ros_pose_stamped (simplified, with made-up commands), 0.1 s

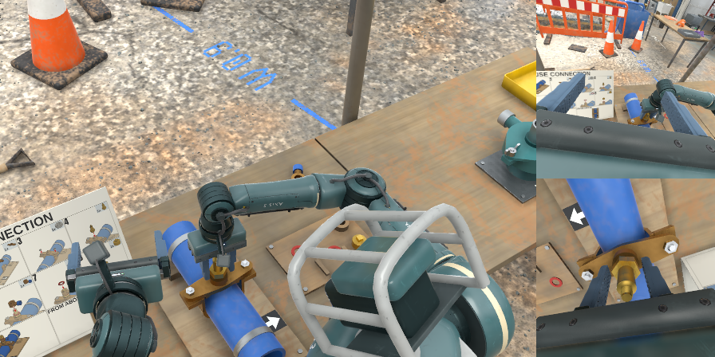R 460 60 168, 0 1 -100, 14 99 1, 45. L 330 291 535, 90 -33 -29, -35 -94 -1, 110. Base. Camera -317 457 1327, 58 -39 -71, -54 -84 2
right_pose: {position: {x: 0.4595, y: 0.0601, z: 0.1676}, orientation: {x: -0.068, y: -0.998, z: -0.007, w: 0.002}}
right_gripper: {position: 0.0452}
left_pose: {position: {x: 0.3301, y: 0.2913, z: 0.5346}, orientation: {x: 0.790, y: -0.146, z: 0.587, w: 0.099}}
left_gripper: {position: 0.1100}
base: {forward: 0.0000, left: 0.0000, turn_left: 0.000}

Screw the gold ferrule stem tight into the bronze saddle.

right_pose: {position: {x: 0.4595, y: 0.0606, z: 0.1678}, orientation: {x: 0.031, y: -1.000, z: -0.005, w: 0.001}}
left_pose: {position: {x: 0.3301, y: 0.2912, z: 0.5346}, orientation: {x: 0.790, y: -0.146, z: 0.587, w: 0.099}}
base: {forward: 0.0001, left: 0.0000, turn_left: 0.000}
